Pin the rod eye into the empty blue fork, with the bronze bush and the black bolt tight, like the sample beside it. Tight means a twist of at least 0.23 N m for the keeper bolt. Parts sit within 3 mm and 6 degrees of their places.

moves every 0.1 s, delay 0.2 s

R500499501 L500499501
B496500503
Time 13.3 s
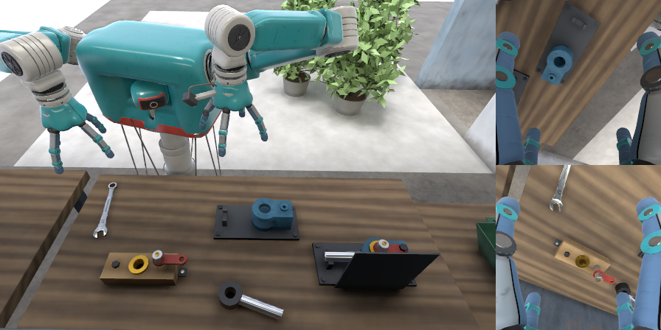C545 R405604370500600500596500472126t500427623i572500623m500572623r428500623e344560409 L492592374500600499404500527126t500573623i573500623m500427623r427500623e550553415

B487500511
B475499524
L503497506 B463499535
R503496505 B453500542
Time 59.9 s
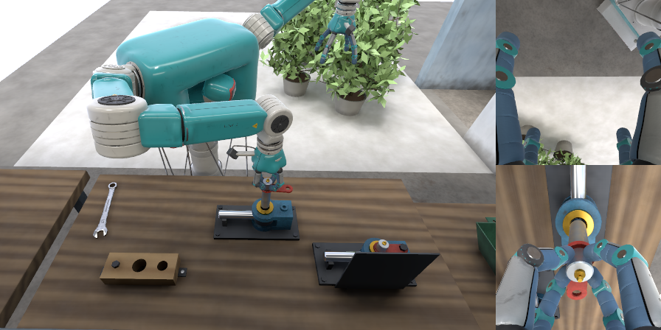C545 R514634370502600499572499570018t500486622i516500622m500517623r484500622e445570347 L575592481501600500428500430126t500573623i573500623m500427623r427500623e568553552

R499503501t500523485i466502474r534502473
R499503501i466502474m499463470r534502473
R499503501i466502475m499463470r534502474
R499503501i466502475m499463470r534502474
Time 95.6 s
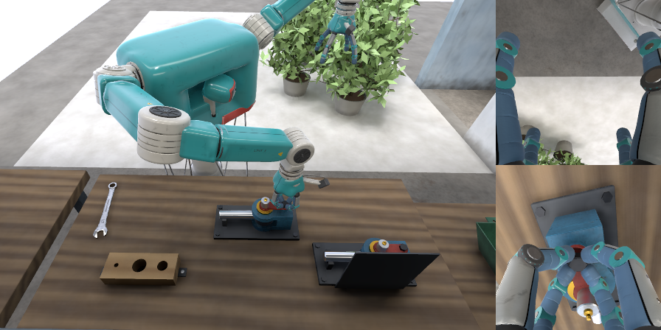C545 R528654370500600500415500447015t500485623i514500623m500514623r486500623e460579354 L575592481501600500428500430126t500573623i573500623m500427623r427500623e568553552

R500497501500485500500
R499498501500469500500i502500500r498500500
R499499501500453500500m500501500
R499499500500445500500t500499500i502500500m500502500e499503499
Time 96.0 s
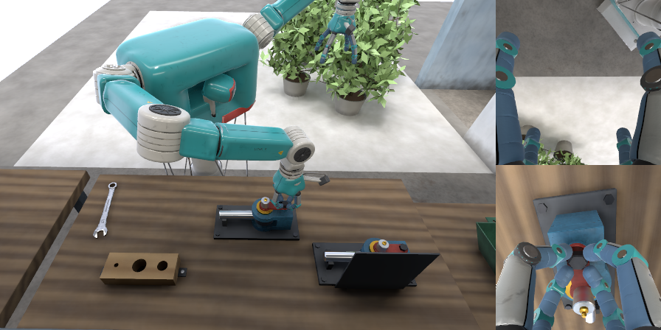C545 R528653370500600500422500437020t500483622i516500622m500516622r484500622e460579354 L575592481501600500428500430126t500573623i573500623m500427623r427500623e568553552

R500499500500444499500r499500500
R500499500500444499500t500499501m500502501
R499499500500444500500i501500501r499500501
R499498501500444500500e501502500
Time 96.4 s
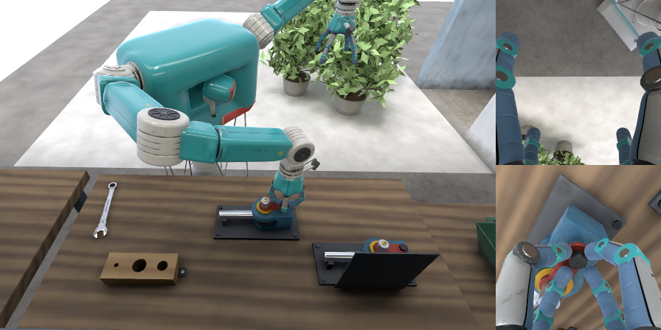C545 R528653370500600500488500401022t500482622i518500622m500517622r483500623e459581354 L575592481501600500428500430126t500573623i573500623m500427623r427500623e568553552

R500498501500444500500
R500498501499444500500
R499499500500444500500
R499499501500444500500e499504499
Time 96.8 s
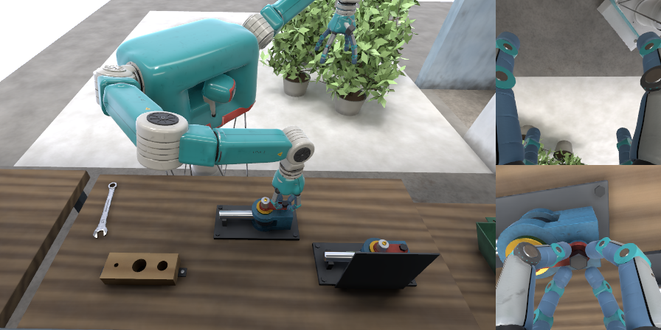C545 R528653370500600500574500432024t500481623i519500623m500519623r481500624e459583353 L575592481501600500428500430126t500573623i573500623m500427623r427500623e568553552

R500499500500444500500
R500499501500444500500e499501500
R499499501500444500500
R499498500500443500500
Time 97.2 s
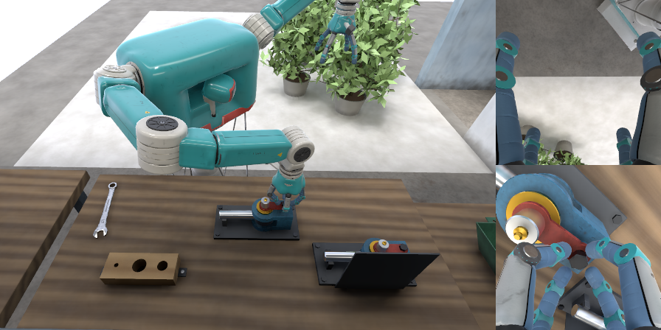C545 R528653370500600500599500511024t500481623i519500623m500519623r481500624e458585353 L575592481501600500428500430126t500573623i573500623m500427623r427500623e568553552

R499499500500444500500
R500498501500445499500e501500500
R500499501500444499500
R499498500499443500500
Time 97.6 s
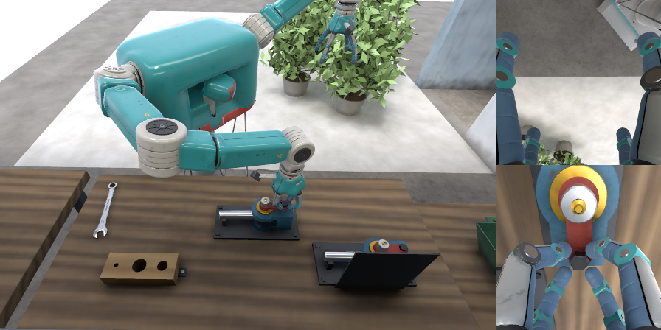C545 R528653370500600501558500581024t500481623i519500623m500519623r481500624e458586353 L575592481501600500428500430126t500573623i573500623m500427623r427500623e568553552

R499499500499444500500
R500499501500444500500e500502500
R499499501500444500500
R499498501500444500500
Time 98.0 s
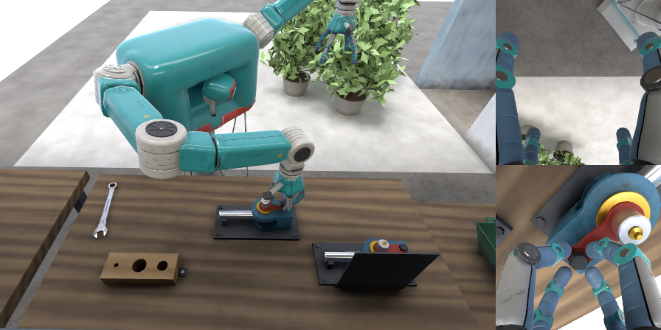C545 R528653370500600500487500599024t500481623i519500623m500519623r481500624e458587352 L575592481501600500428500430126t500573623i573500623m500427623r427500623e568553552

R499498500500447500500e500500500
R500500500500462500500
R500502501500480499500
R500502501500491500500
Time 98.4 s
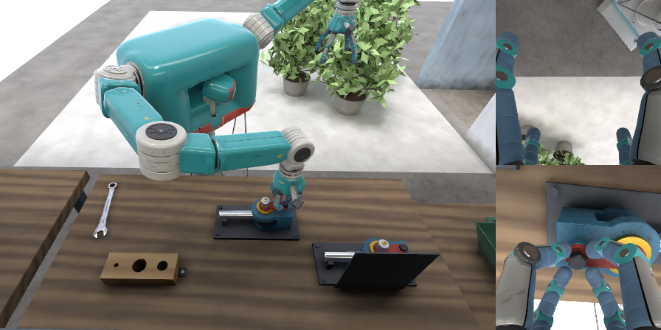C545 R528653370500600501415499552024t500481623i519500623m500519623r481500624e458588352 L575592481501600500428500430126t500573623i573500623m500427623r427500623e568553552

R499500500
hold
hold
hold
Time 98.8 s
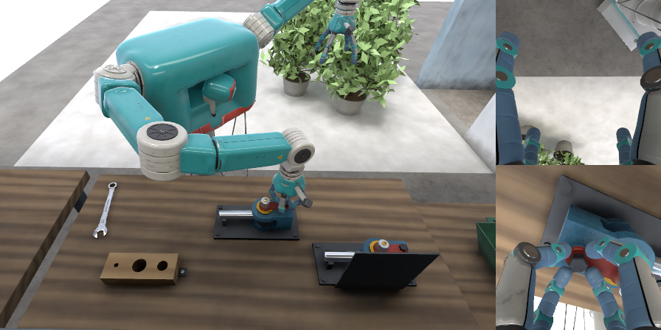C545 R528654370500600501409499541023t500481623i519500623m500518623r481500624e458589352 L575592481501600500428500430126t500573623i573500623m500427623r427500623e568553552

R500498501500498499500t500505500i494500500m500496501r506500500
R500497501500497499500m500496501
R500498501500502500500t500506500i494500500m500495500r506500500
R500498500500511500500t500503499i496500498m500496498r505500498
R500499500500529500500t500506496i490500494m500490494r511500494
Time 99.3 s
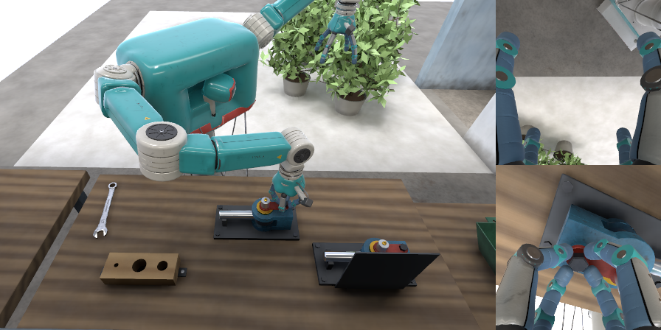C545 R528654370500600501408500539017t500485624i515500624m500516624r485500624e458588352 L575592481501600500428500430126t500573623i573500623m500427623r427500623e568553552

R499499501500545500500t500510494i484500491m500484491r516500491
R499498501500552500500t500509495i486500492m500485492r514500492e500496500
R499498501500553500500t500511494i484500491m500484491r516500490
R500498501500554500500i483500490m500484491r517500490
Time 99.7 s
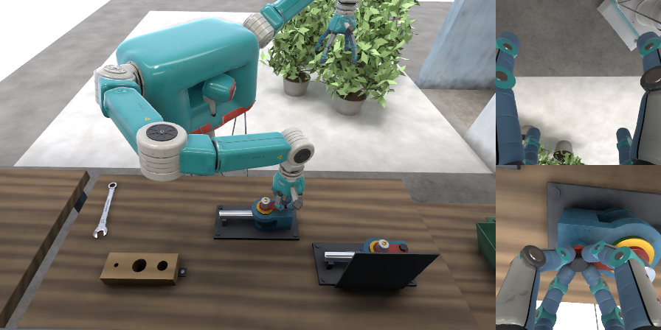C545 R528654370500600501438500579013t500487623i513500623m500514623r487500623e458588352 L575592481501600500428500430126t500573623i573500623m500427623r427500623e568553552

R500498501500554500500e501497501
R499498501500553500500
R500498501500554500500
R500498501500554500500e501496501
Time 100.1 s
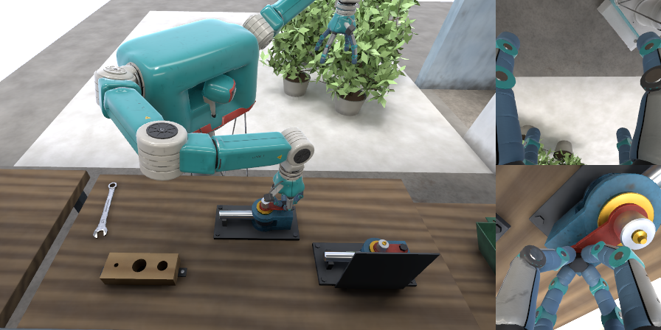C545 R528654370500600500504500600013t500487622i513500623m500514623r488500623e458587352 L575592481501600500428500430126t500573623i573500623m500427623r427500623e568553552

R500498501500554500500
R500498501500554500500
R500498501500554500500
R500498501500553500500e500496500
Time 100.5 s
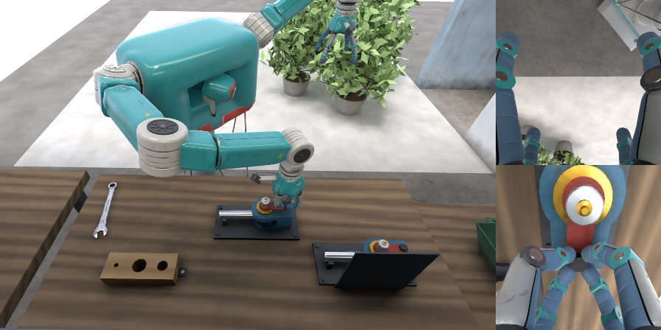C545 R528654370500600500581500558013t500487622i513500623m500513622r488500623e459586353 L575592481501600500428500430126t500573623i573500623m500427623r427500623e568553552

R500498501501553500500
R500498501500554500500
R500498501500554500500e500496501
R500498501500553500500
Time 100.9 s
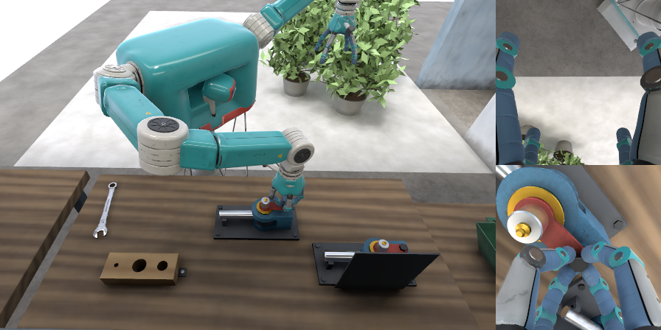C545 R528654370500600500600500491013t500487622i513500623m500513622r488500623e459585353 L575592481501600500428500430126t500573623i573500623m500427623r427500623e568553552

R500498501500553499500
R500498501500554499500e501495501
R500498500500554500500
R500498500500554500500
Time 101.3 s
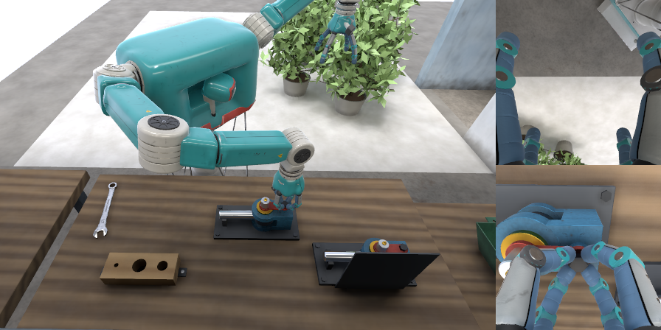C545 R528654370500600500563500422013t500487622i513500623m500513622r487500623e459584353 L575592481501600500428500430126t500573623i573500623m500427623r427500623e568553552

R500498500500554500500e500495501
R500498500500554500500
R500498500500554500500
R500498500500553499500e500494501
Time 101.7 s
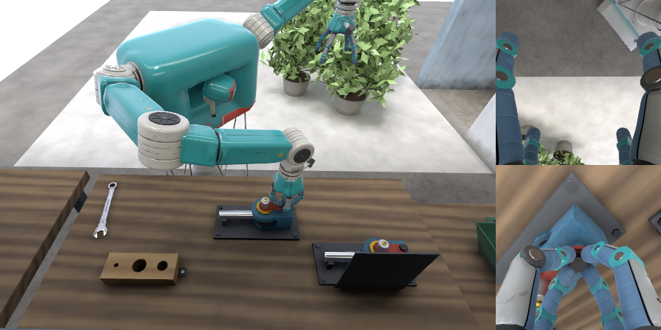C545 R528654370500600500476500403013t500487622i513500622m500513622r487500623e460582354 L575592481501600500428500430126t500573623i573500623m500427623r427500623e568553552

R499498500500549499500
R499498500500531500500
R500498500500511500500
hold
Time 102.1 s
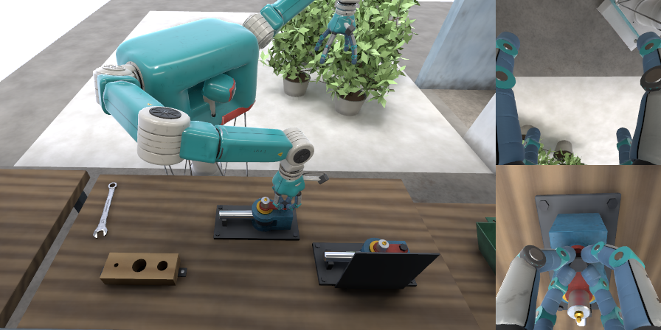C545 R528654370500600500421500439013t500487622i513500622m500513622r488500622e460580354 L575592481501600500428500430126t500573623i573500623m500427623r427500623e568553552

hold
Ri485500492m501486492r515500492
Rt500505498i493500497m500493497r507500497
R500497500500499500500t500499500i501500500m500501500r499500500
R499497500500498500500t500498500i502500500m500502500r498500500
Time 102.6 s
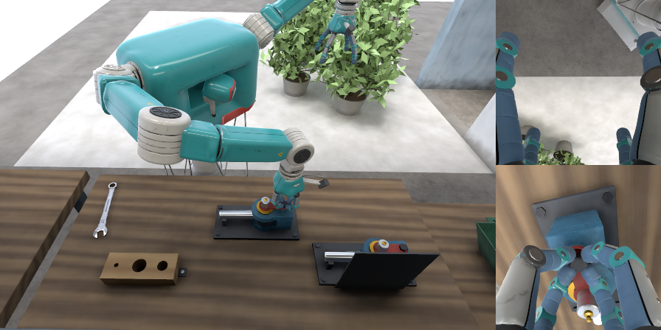C545 R528654370500600501415500447013t500487622i513500623m500513622r487500623e460580354 L575592481501600500428500430126t500573623i573500623m500427623r427500623e568553552

R499496501500493500500t500497500i503500500m500503500r497500500
R499496501500486500500t500497499
R499497501500470500500t500498500i502500500m500502500
R499499500500454500500i502500500r498500500e499503499
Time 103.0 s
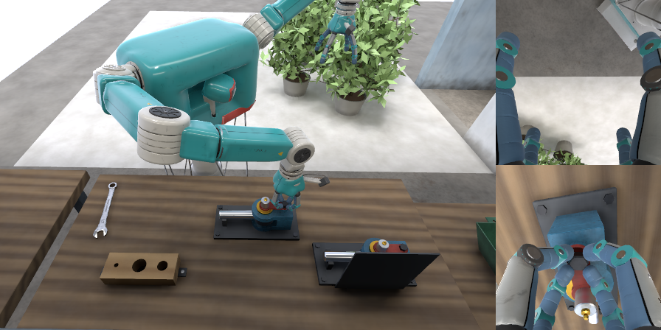C545 R528653370500600501422500438019t500484623i516500623m500516623r484500623e459580354 L575592481501600500428500430126t500573623i573500623m500427623r427500623e568553552

R500499500500447500500t500499501m500501500r498500500
R500499501500446499500i502500500m500501500r498500500
R499499501500445499500t500499500m500501500r498500500
R499498500499446500500e501502500
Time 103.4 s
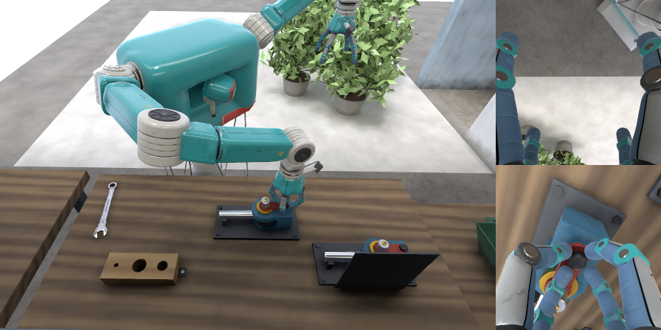C545 R528653370500600501485501401022t500482623i518500623m500518623r482500623e459582354 L575592481501600500428500430126t500573623i573500623m500427623r427500623e568553552

R500498500499446500500
R500498501500446500500
R499499501500446500500e499504499
R499499500500445500500
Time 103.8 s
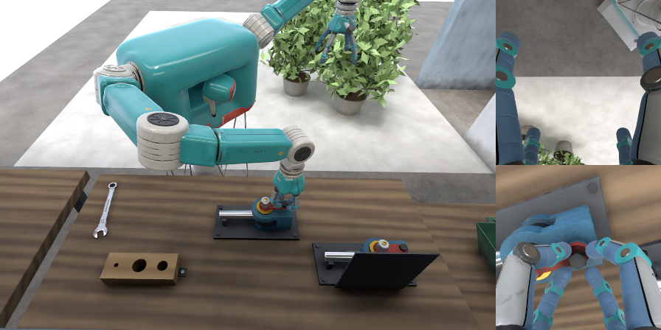C545 R528653370500600500562500422023t500481623i519500623m500518623r481500623e459584353 L575592481501600500428500430126t500573623i573500623m500427623r427500623e568553552

R500498500500445500500
R500498501500446500500e500502500
R499499501500445500500
R499499501500445500500
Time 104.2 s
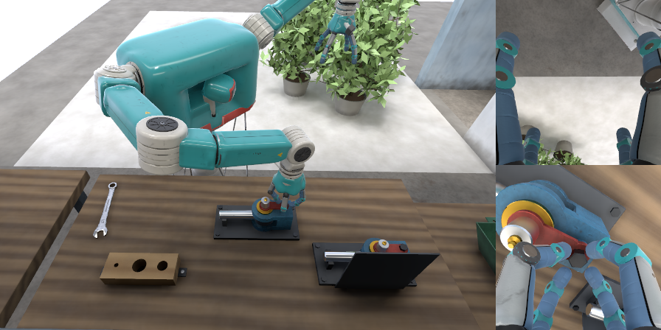C545 R528653370500600500598500482023t500481623i519500623m500518623r481500623e458585353 L575592481501600500428500430126t500573623i573500623m500427623r427500623e568553552

R499499501500446500500e499502499
R500498500499445500500
R500498500499445500500
R499499501500446500500
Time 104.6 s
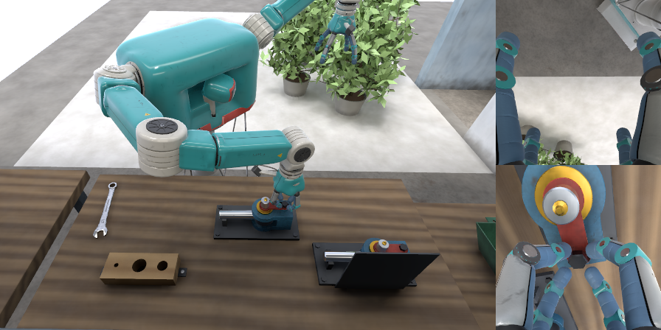C545 R528653370500600501580500560023t500481623i519500623m500518623r481500623e458586353 L575592481501600500428500430126t500573623i573500623m500427623r427500623e568553552

R499499501500446500500e500499500
R499499500500445500500
R500498501500445500500
R500499501500446500500
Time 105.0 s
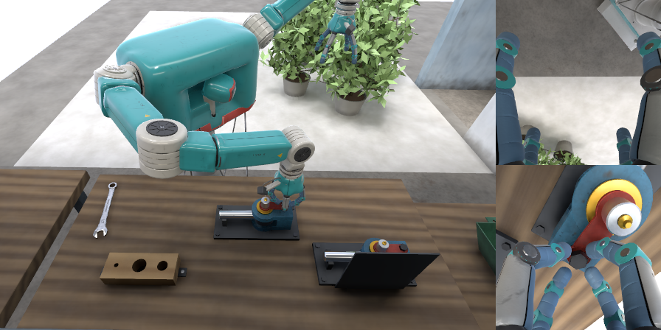C545 R528653370500600500510500599023t500481623i519500623m500518623r481500623e458587353 L575592481501600500428500430126t500573623i573500623m500427623r427500623e568553552

R499498500500446500500
R499499500500447499500e499499499
R500500501500454499500
R500501501500465500500
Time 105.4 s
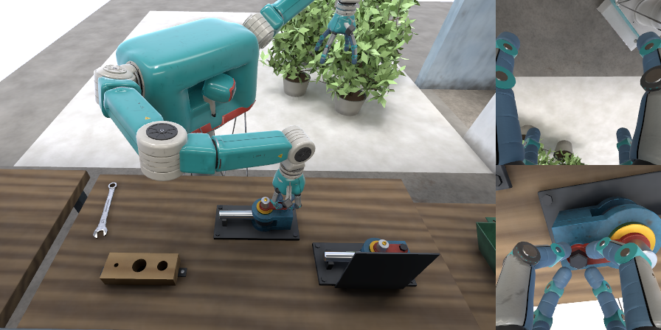C545 R528653370500600501427500569023t500481623i519500623m500518623r481500623e458588352 L575592481501600500428500430126t500573623i573500623m500427623r427500623e568553552

R499501500500481500500
hold
hold
hold
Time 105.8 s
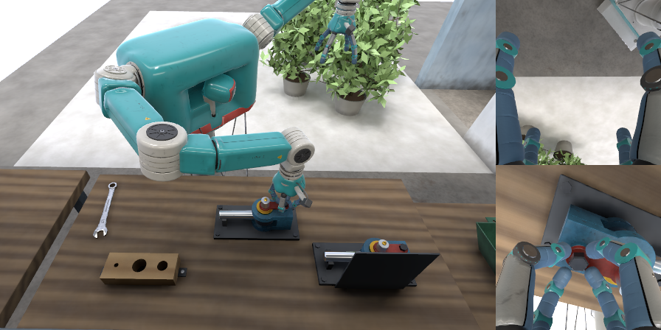C545 R528654370500600501409500541023t500481623i519500623m500518623r481500623e458589352 L575592481501600500428500430126t500573623i573500623m500427623r427500623e568553552

Rt500504500i495500500m500496500r505500500
R500499501500502500500
R499499501500506500500t500504500m500496500
R499499501500512500500t500504500i495500500m500495500r505500500
R500499501500528500500t500503499i495500498m500496498r504500498
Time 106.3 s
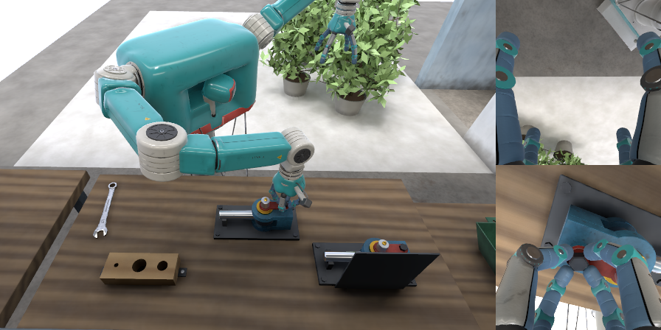C545 R528654370500600501411500545017t500485623i515500623m500515623r485500623e458589352 L575592481501600500428500430126t500573623i573500623m500427623r427500623e568553552

R500499501500544500500t500506497i491500495m500491495r509500495
R499499501500551500500t500507495i488500493m500488493r511500493e500497500
R499498501500553500500
R500498501500553500500t500507496r510500495
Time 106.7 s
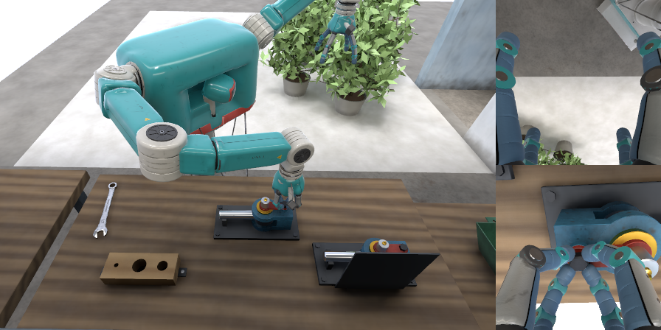C545 R528654370500600500441500581014t500486623i514500623m500514622r487500622e458589352 L575592481501600500428500430126t500573623i573500623m500427623r427500623e568553552

R500498501500553500500e501497501
R499498501500553500500r510500495
R500498501500553500500t500508496i488500494m500488494r512500494
R500498501500553500500i488500493e501496501
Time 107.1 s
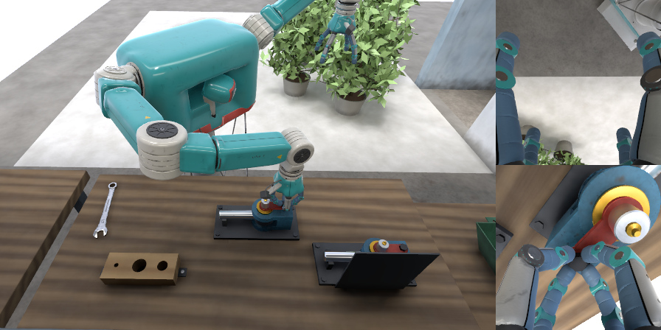C545 R528654370500600500517500598014t500486622i513500622m500514622r487500622e458588352 L575592481501600500428500430126t500573623i573500623m500427623r427500623e568553552

R499498501500553500500t500509495m500487493r512500493
R499498501500553500500i486500493r513500493
R499498501500553500500t500510495m500486492
R500497501500553500500i486500492r514500492e501496500
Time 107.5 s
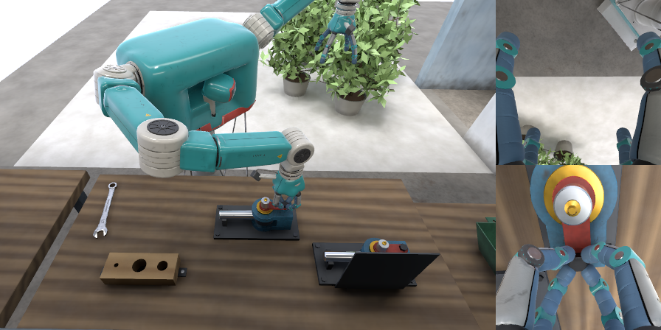C545 R528654370500600500583500556014t500486622i513500622m500513622r487500622e458586353 L575592481501600500428500430126t500573623i573500623m500427623r427500623e568553552

R500498501500553500500
R500498501500553500500
R499498501500553499500e499496500
R499498501500554499500
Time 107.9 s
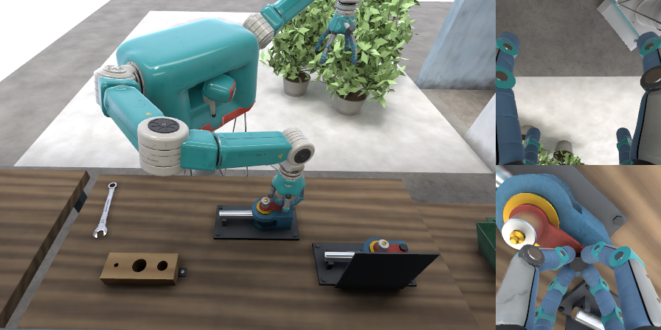C545 R528654370500600500595500470013t500487622i513500622m500513622r487500622e459586353 L575592481501600500428500430126t500573623i573500623m500427623r427500623e568553552

R500498501500553500500
R500498501500553500500e500496501
R500498501500553500500
R500498501500553500500
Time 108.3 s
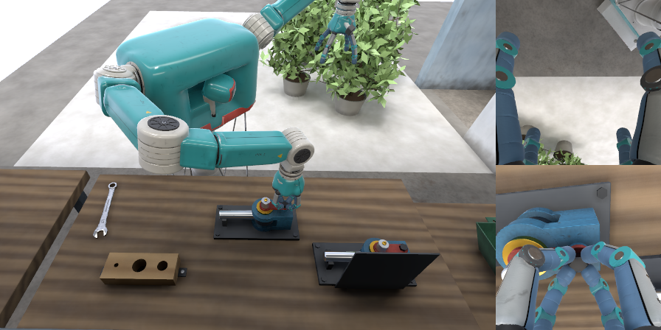C545 R528654370500600500553500415013t500487622i513500622m500513622r487500622e459585353 L575592481501600500428500430126t500573623i573500623m500427623r427500623e568553552

R499498501500553500500e500494501
R499498501500553500500
R500498501500553500500
R500498501500553500500
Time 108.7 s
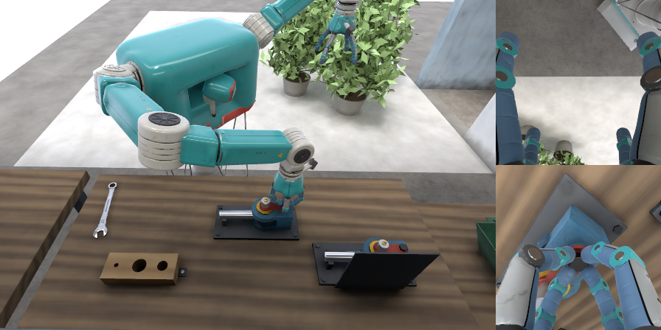C545 R528654370500600500467500406013t500487622i513500622m500513622r487500622e459582354 L575592481501600500428500430126t500573623i573500623m500427623r427500623e568553552

R499498501500550500500e500495501
R499498501500531500500t500510494i486499492m500485491r514499492
R500498501500511500500
hold
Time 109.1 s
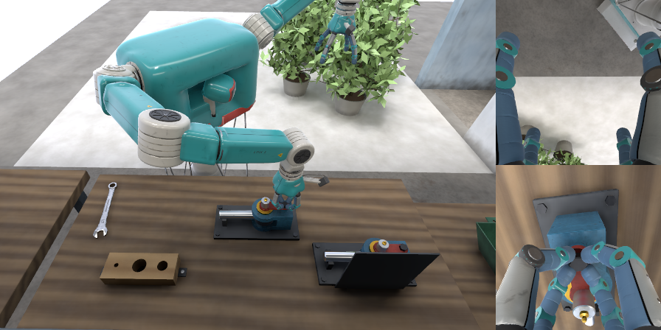C545 R528654370500600500417500444013t500487622i513500622m500513622r487500622e460581354 L575592481501600500428500430126t500573623i573500623m500427623r427500623e568553552

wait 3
Rt500505497i493500496m500492496r507500496
Rt500499500i499500500m500499500r501500500
R499497501500499499500t500499500i501500500m500502500r498500500
R499496501500498500500t500498500i502500500m500503500r498500500
R500495501500493500500
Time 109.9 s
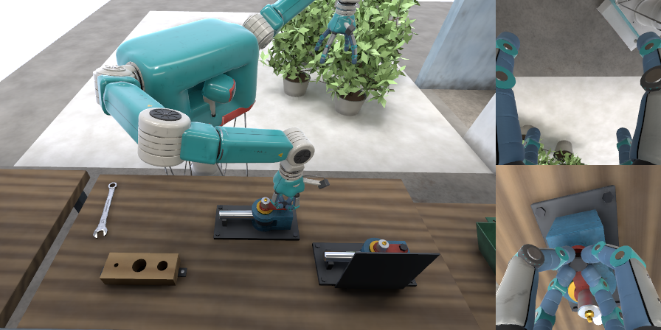C545 R528654370500600501415500447015t500485622i514500622m500514622r486500622e459581354 L575592481501600500428500430126t500573623i573500623m500427623r427500623e568553552

R500496501500485500500r499500500
R499498500499469500500
R499499499499453500500t500499500i502500500r498500500e499503499
R499498500500446500500t500498501i503500501m500501501r497500501
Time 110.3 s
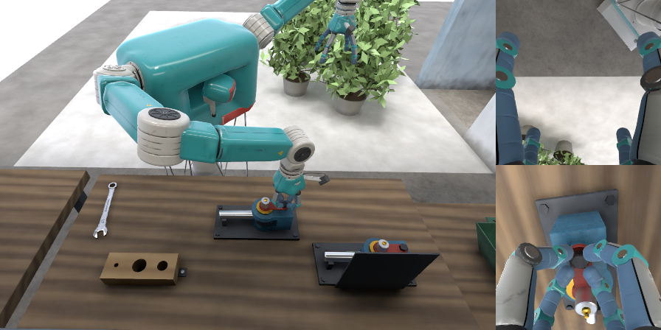C545 R528653370500600501422500437019t500484622i515500622m500517622r485500622e459581354 L575592481501600500428500430126t500573623i573500623m500427623r427500623e568553552

R499498501500445500500t500498501m500502501
R499499500500444500500t500498501i502500501r498500501e499503499
R500499500500445500500
R500498500500445500500r499500500
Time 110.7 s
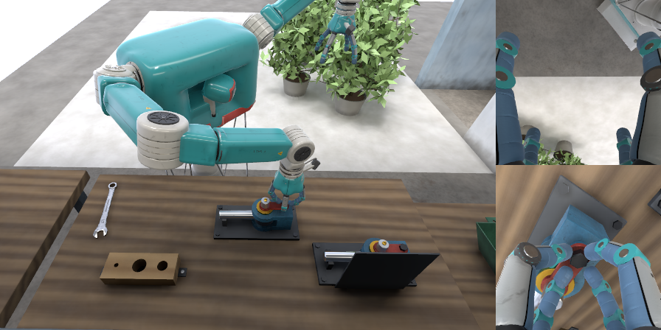C545 R528653370500600500487500401022t500483623i517500623m500518623r483500623e459583353 L575592481501600500428500430126t500573623i573500623m500427623r427500623e568553552

R499499501500444500500i501500500e499504499
R499498501500444500500
R500498501500445500500
R500498500500444500500e500502500
